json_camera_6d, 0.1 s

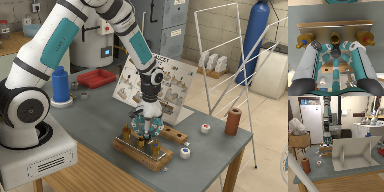R 13 144 1190, -6 89 45, 10 -45 89, 38, tips 0 -27 146, 27 -9 147, 16 22 146, -16 22 147, -25 -9 146. Base. Camera 1609, 6 -89 -45
{"arm": {"position": [0.013, 0.144, 1.190], "rotation": [-0.993, -0.101, 0.060, 0.099, -0.447, 0.889], "gripper": 0.038, "thumb": [0.000, -0.027, 0.146], "index": [0.027, -0.009, 0.147], "middle": [0.016, 0.022, 0.146], "ring": [-0.016, 0.022, 0.147], "little": [-0.025, -0.009, 0.146]}, "base": [0.000, 0.000, 0.000]}

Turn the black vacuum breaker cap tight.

{"arm": {"position": [0.014, 0.145, 1.190], "rotation": [-0.936, 0.105, -0.336, -0.346, -0.447, 0.825], "gripper": 0.039, "thumb": [0.000, -0.027, 0.146], "index": [0.026, -0.009, 0.147], "middle": [0.016, 0.022, 0.146], "ring": [-0.016, 0.022, 0.147], "little": [-0.025, -0.009, 0.146]}, "base": [0.000, 0.000, 0.000]}
